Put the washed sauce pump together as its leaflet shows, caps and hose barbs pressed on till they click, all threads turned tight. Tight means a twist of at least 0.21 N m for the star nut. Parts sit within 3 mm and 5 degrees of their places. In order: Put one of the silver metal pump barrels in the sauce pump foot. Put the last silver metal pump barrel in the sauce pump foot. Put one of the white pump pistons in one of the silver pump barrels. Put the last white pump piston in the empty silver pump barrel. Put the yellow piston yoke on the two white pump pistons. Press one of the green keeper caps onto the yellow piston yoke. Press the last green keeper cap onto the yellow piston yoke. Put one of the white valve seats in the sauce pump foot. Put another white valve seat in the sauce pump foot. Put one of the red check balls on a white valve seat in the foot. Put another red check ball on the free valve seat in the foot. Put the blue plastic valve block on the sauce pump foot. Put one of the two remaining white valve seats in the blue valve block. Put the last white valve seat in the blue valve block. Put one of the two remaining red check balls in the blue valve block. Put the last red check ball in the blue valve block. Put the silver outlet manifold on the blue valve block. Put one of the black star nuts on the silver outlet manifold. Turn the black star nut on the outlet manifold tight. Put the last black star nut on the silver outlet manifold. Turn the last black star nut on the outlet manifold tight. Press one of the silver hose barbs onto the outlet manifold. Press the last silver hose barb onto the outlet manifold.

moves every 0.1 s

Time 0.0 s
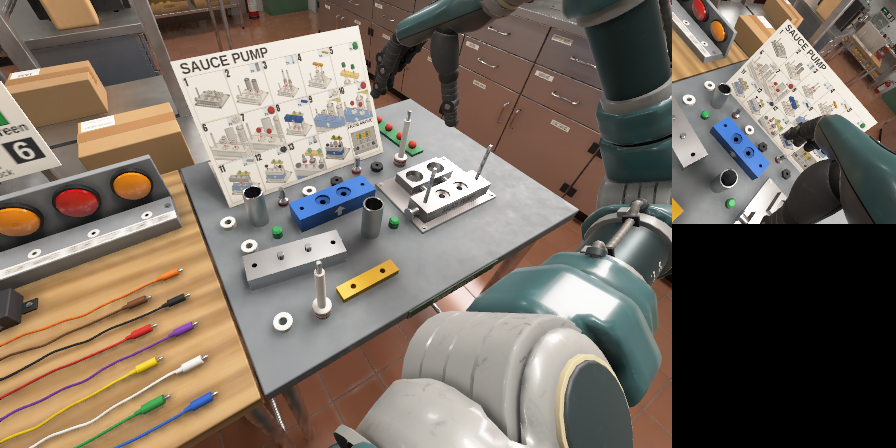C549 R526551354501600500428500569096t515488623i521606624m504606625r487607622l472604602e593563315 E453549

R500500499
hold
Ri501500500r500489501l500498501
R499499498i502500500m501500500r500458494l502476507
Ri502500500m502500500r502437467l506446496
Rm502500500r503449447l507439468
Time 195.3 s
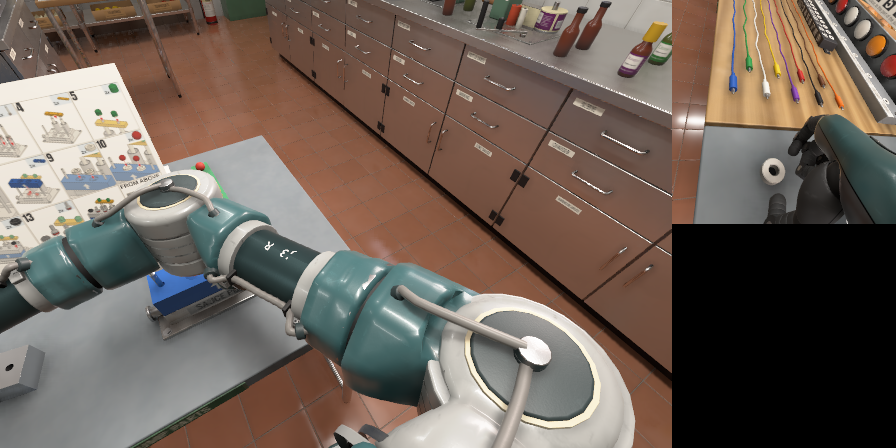C549 R367615251501599487400500498028t516517607i516577608m506543574r490540566l479539559e457566313 E453549

R494503493
R498500497
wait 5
R501500500
hold
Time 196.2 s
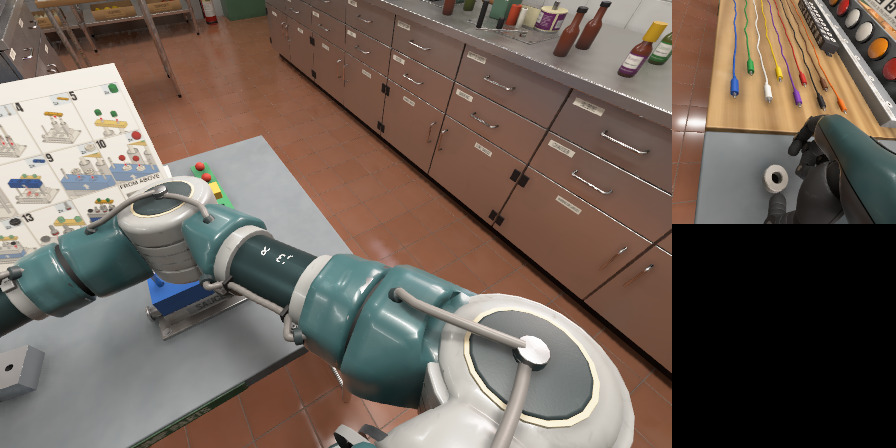C549 R366615250500599486400500498028t516517607i516577608m506543574r490540566l479539559e456566310 E453549

hold
R499505501t500501500i500499500
R498510502t500502500i500498500
R498514502t500501500i500499500
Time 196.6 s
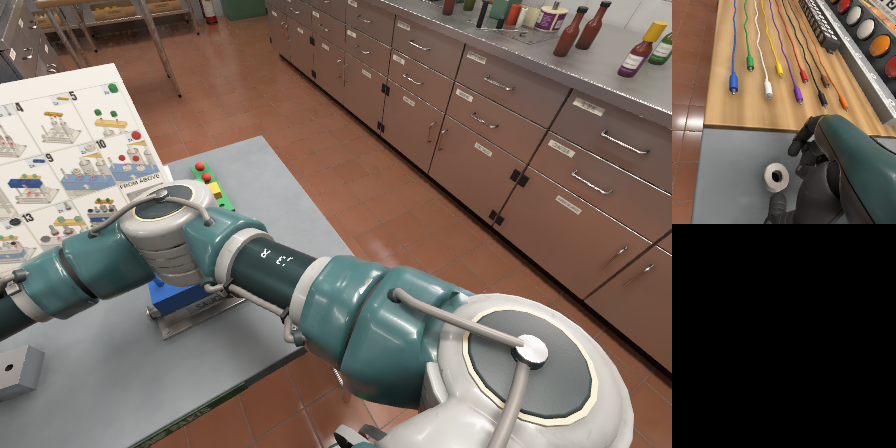C549 R365618251500599486400500498027t516518607i516576608m506543574r490540566l479539559e456568310 E453549

R499514501e500505498
R500513500
R501510499
hold
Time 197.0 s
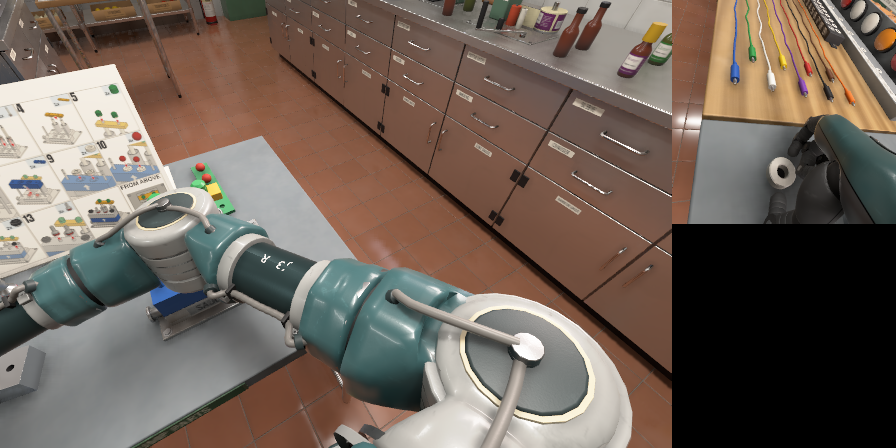C549 R365624251500599486400500498026t516518607i516576608m506543574r490540566l479539559e456570310 E453549

hold
hold
Rt501505500i501494500
Rt501511500i501489500
Rt501511500i501488500
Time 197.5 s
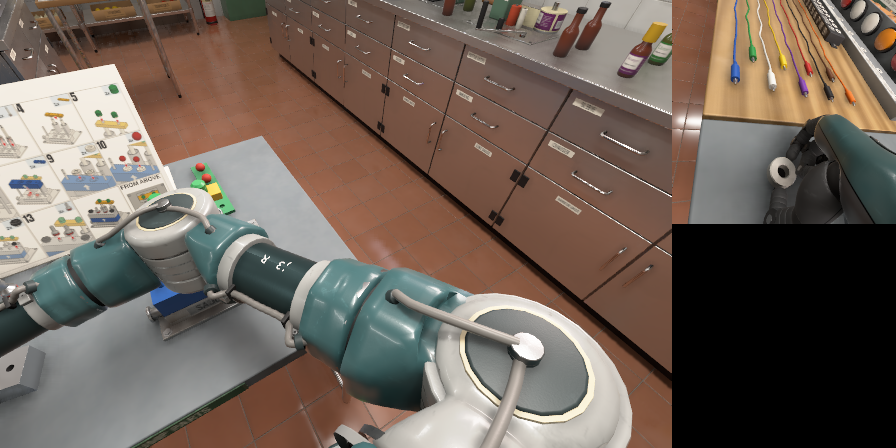C549 R365623251500599486400500498016t517525607i517568608m506543574r490540566l479539559e456570310 E453549

Rt501508500i501489500
Rt500496499i500499499
Rt500497498i501498497m500500499r500500498l500501499
Rt500501497i501496496m500500497r500500497l500500497
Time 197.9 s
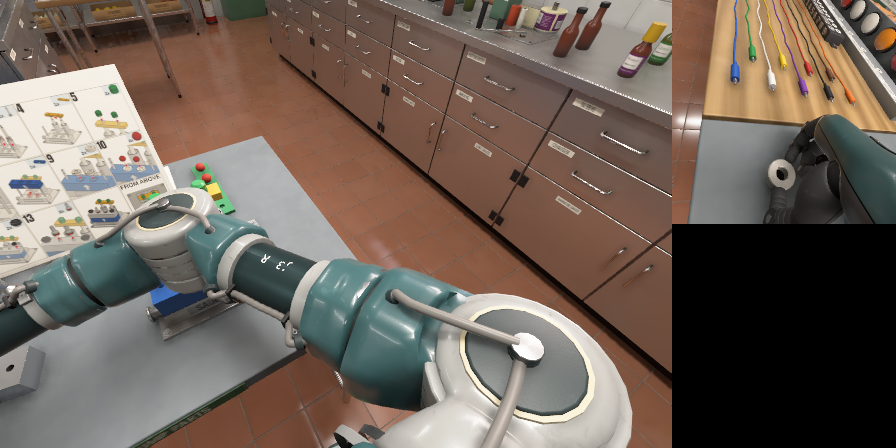C549 R365623251500599486400500498017t517522606i518566607m507543573r490540565l479539559e456570310 E453549

Rt500504498i501496498l501500497
R503496502t500506499i500495500m500500497r500500497l501500497
R507491505500501500500t500505499i501494499m500500497r500500497l501501497
R515485512500503500500t500505499i501493498m500500497r500500497
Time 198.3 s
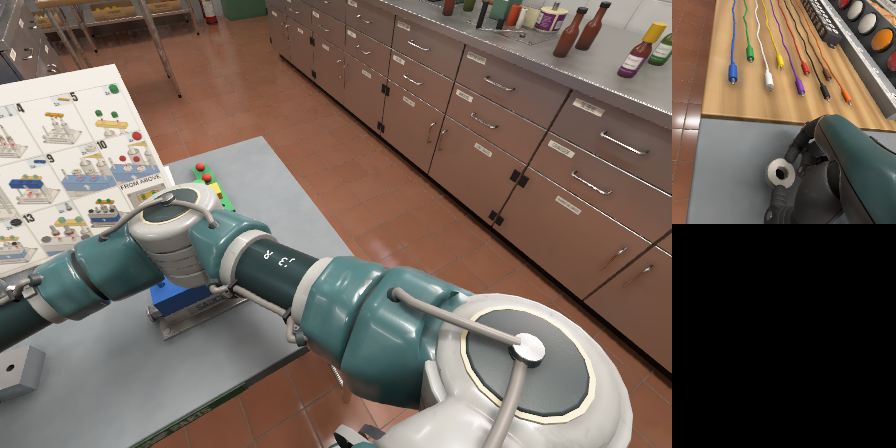C549 R366621253500599486400500499015t517525607i517566608m507543569r490540561l479540555e457570311 E453549

R524481520500505500500t500505498i501492497m500500497r500500497l500500498
R532478527500506500500m500500497r500500497l500500498e523486533
R537478531500507500500
R539479533500507499500m500500497r500501498l500501498
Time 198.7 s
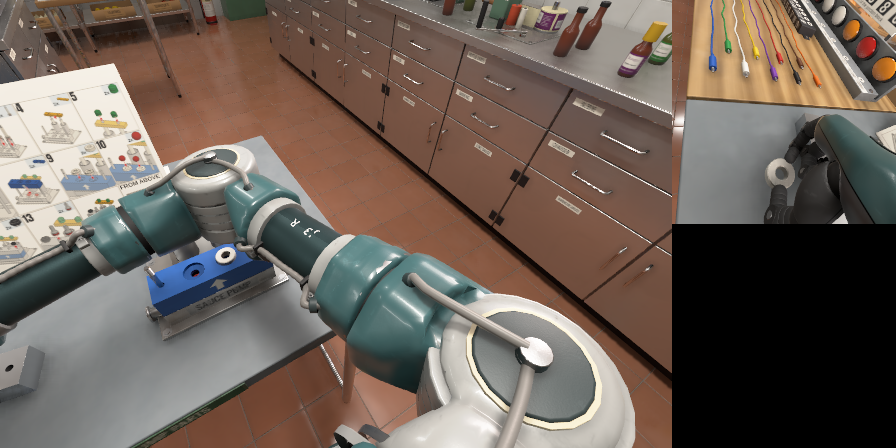C549 R379613264498599486400499508014t517525607i517566608m507543566r491540558l479540553e465565323 E453549

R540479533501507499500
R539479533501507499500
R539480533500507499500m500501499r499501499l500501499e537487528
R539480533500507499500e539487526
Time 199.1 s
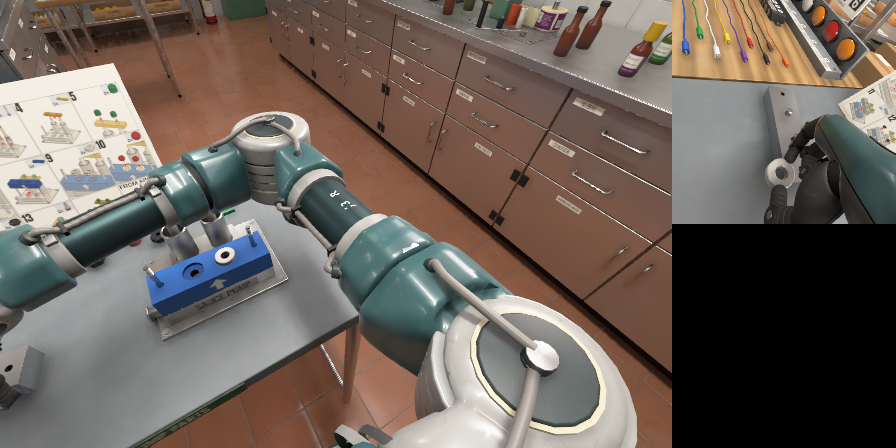C549 R395604277497599486402500518015t517525607i517566608m507544564r490541557l479541551e480560336 E453549

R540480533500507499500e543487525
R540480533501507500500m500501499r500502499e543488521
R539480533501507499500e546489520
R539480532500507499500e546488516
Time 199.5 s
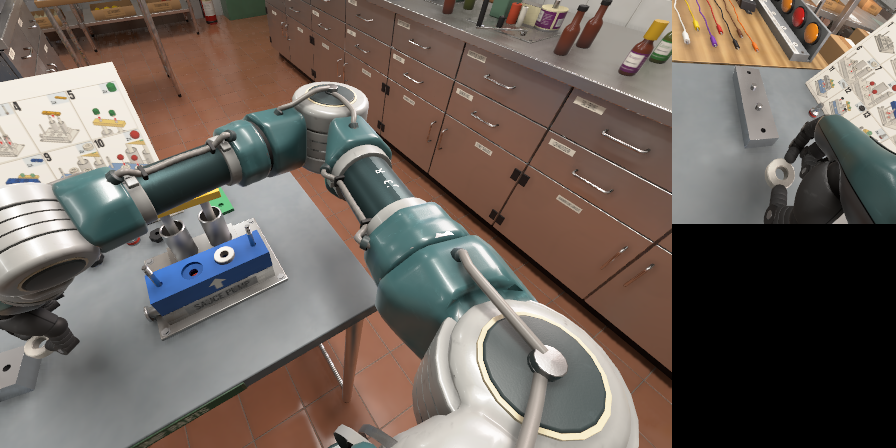C549 R409597289495599487404499527015t517525607i517566608m507545563r490543556l478541551e497555345 E453549

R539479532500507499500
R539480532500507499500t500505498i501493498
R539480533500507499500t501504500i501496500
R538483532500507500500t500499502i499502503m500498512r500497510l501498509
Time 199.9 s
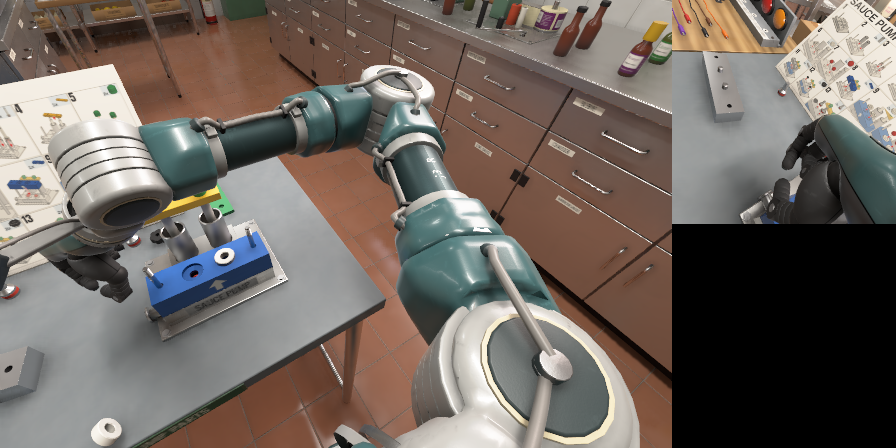C549 R426589305494599487407500538004t518532605i519556606m507545563r490543556l478541551e517552349 E453549

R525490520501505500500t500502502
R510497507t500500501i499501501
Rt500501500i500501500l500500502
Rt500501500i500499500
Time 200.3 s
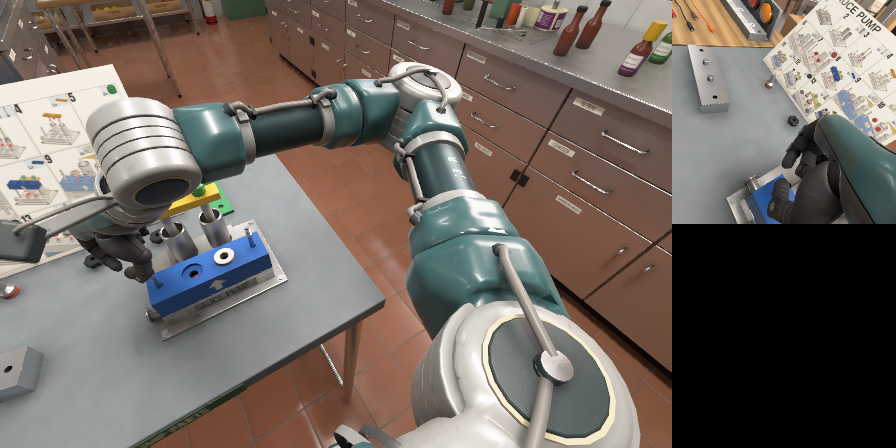C549 R430587308494599488409499540004t517532606i518559608m507543574r490540566l479539559e526552349 E453549

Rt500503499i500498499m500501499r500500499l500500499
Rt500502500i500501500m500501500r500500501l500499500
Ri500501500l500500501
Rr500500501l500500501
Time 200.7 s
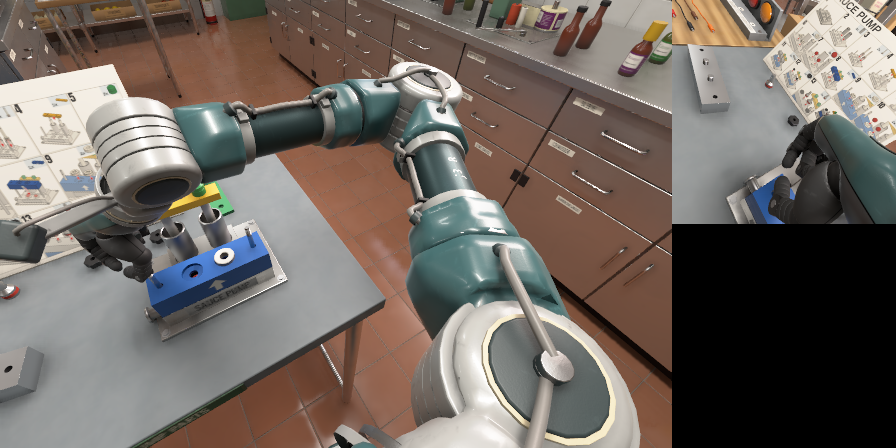C549 R430587308494599488409499540003t517534606i518560608m507544574r490540566l479539560e526551349 E453549

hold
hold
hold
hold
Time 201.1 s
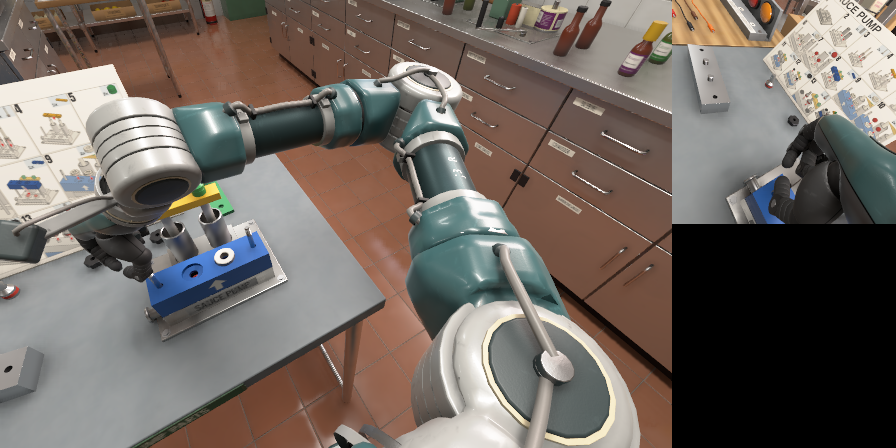C549 R430587308494599488409499540003t517534606i518560608m507544574r490540566l479539560e526551349 E453549

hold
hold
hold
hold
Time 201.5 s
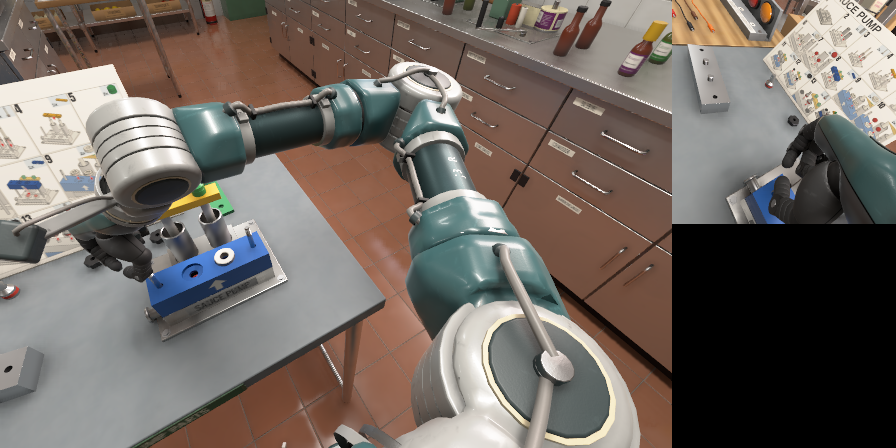C549 R430587308494599488409499540003t517534606i518560608m507544574r490540566l479539560e526551349 E453549

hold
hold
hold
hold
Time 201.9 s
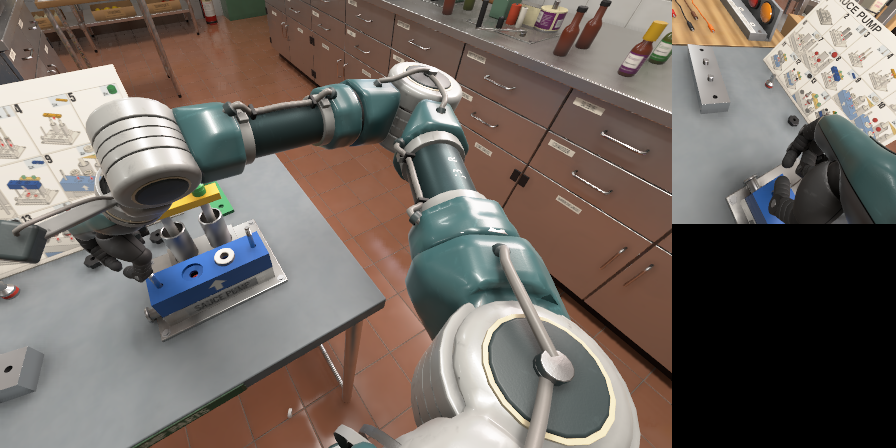C549 R430587308494599488409499540003t517534606i518560608m507544574r490540566l479539560e526551349 E453549

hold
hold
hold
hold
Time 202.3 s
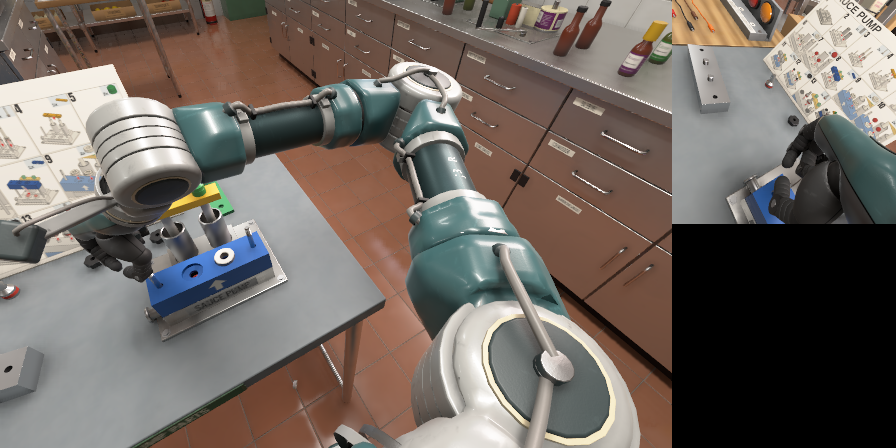C549 R430587308494599488409499540003t517534606i518560608m507544574r490540566l479539560e526551349 E453549

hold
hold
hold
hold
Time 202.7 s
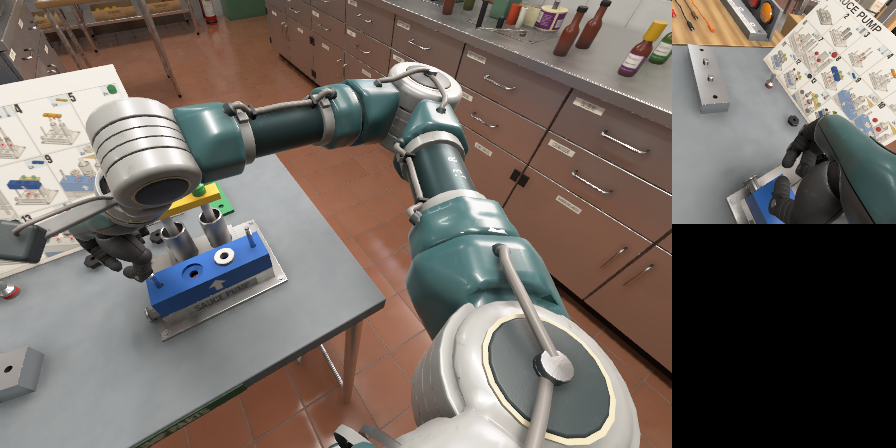C549 R430587308494599488409499540003t517534606i518560608m507544574r490540566l479539560e526551349 E453549

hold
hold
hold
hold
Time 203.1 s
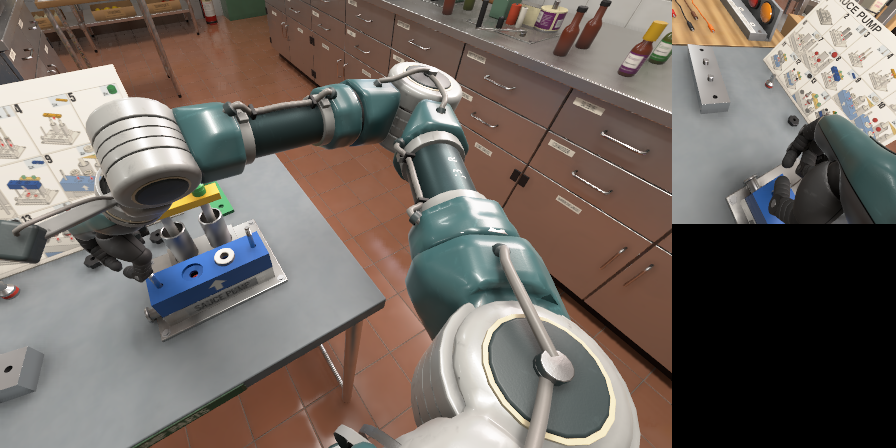C549 R430587308494599488409499540003t517534606i518560608m507544574r490540566l479539560e526551349 E453549

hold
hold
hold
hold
